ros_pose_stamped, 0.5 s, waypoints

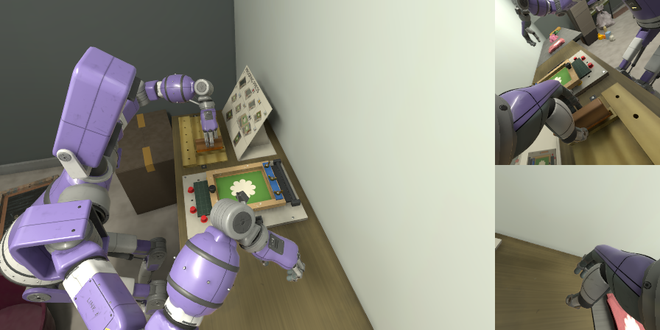R 551 -327 192, 0 0 -100, 91 -41 0, 46, tips 15 17 125, 21 77 126, 4 77 126, -13 77 122. L 452 323 79, 0 0 -100, -1 100 0, 38, tips 15 -20 124, 24 -73 126, 6 -73 125, -10 -40 66. Base. Camera 412 -584 822, 16 69 -71, 97 -23 0
right_pose: {position: {x: 0.5507, y: -0.3268, z: 0.1919}, orientation: {x: -0.841, y: -0.542, z: 0.001, w: 0.001}}
right_gripper: {position: 0.0457}
right_thumb: {thumb_x: 0.0153, thumb_y: 0.0167, thumb_z: 0.1248}
right_index: {index_x: 0.0214, index_y: 0.0773, index_z: 0.1258}
right_middle: {middle_x: 0.0036, middle_y: 0.0775, middle_z: 0.1260}
right_ring: {ring_x: -0.0126, ring_y: 0.0771, ring_z: 0.1216}
left_pose: {position: {x: 0.4523, y: 0.3228, z: 0.0794}, orientation: {x: -0.003, y: 1.000, z: 0.001, w: 0.001}}
left_gripper: {position: 0.0381}
left_thumb: {thumb_x: 0.0153, thumb_y: -0.0200, thumb_z: 0.1240}
left_index: {index_x: 0.0235, index_y: -0.0731, index_z: 0.1256}
left_middle: {middle_x: 0.0060, middle_y: -0.0732, middle_z: 0.1254}
left_ring: {ring_x: -0.0098, ring_y: -0.0399, ring_z: 0.0656}
base: {forward: 0.0000, left: 0.0000, turn_left: 0.000}

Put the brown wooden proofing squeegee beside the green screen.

right_pose: {position: {x: 0.5506, y: -0.3268, z: 0.1919}, orientation: {x: -0.841, y: -0.542, z: 0.001, w: 0.001}}
right_gripper: {position: 0.0458}
right_thumb: {thumb_x: 0.0152, thumb_y: 0.0160, thumb_z: 0.1248}
right_index: {index_x: 0.0213, index_y: 0.0765, index_z: 0.1257}
right_middle: {middle_x: 0.0036, middle_y: 0.0775, middle_z: 0.1259}
right_ring: {ring_x: -0.0125, ring_y: 0.0764, ring_z: 0.1215}
left_pose: {position: {x: 0.4524, y: 0.3227, z: 0.0796}, orientation: {x: -0.003, y: 1.000, z: 0.002, w: 0.001}}
left_gripper: {position: 0.0219}
left_thumb: {thumb_x: 0.0155, thumb_y: -0.0265, thumb_z: 0.1240}
left_index: {index_x: 0.0236, index_y: -0.0614, index_z: 0.1256}
left_middle: {middle_x: 0.0060, middle_y: -0.0635, middle_z: 0.1254}
left_ring: {ring_x: -0.0098, ring_y: -0.0398, ring_z: 0.0656}
base: {forward: 0.0000, left: 0.0001, turn_left: 0.000}
